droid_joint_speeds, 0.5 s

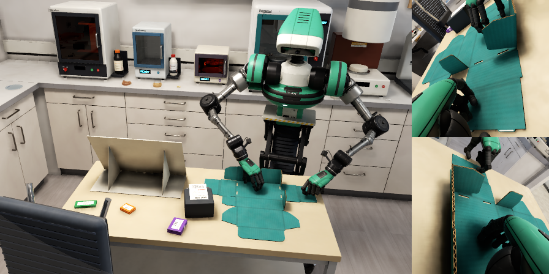R joints 41 46 -59 92 78 -51 -37, 460 -123 857, 1 0 -100, 38 92 0, 59, tips 15 12 124, 20 86 125, 4 86 125, -13 87 121, -28 89 109. L joints 22 48 -42 99 68 -46 -30, 448 157 843, 5 -6 -100, -57 82 -8, 28, tips 16 -17 107, 16 -77 107, 6 -44 74, -10 -40 66, -21 -39 60. Torso joints 351. Base. Camera 1912 16 1818, -87 -22 -45, -26 96 3

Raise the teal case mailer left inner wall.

[0.00, 0.00, 0.00, -0.01, 0.00, 0.00, 0.00, 0.33, 0.000, 0.000, 0.000, 0.000, 0.000, 0.000, 0.000, 0.000, 0.000, 0.000, 0.000, 0.000, 0.000, 0.000, 0.000, 0.00, -0.02, -0.01, -0.04, 0.01, 0.02, -0.04, 0.71, 0.000, 0.000, 0.000, 0.000, 0.000, 0.000, 0.000, 0.000, 0.000, 0.000, 0.000, 0.000, 0.000, 0.000, 0.000, 0.000, 0.000, 0.000, 0.000]
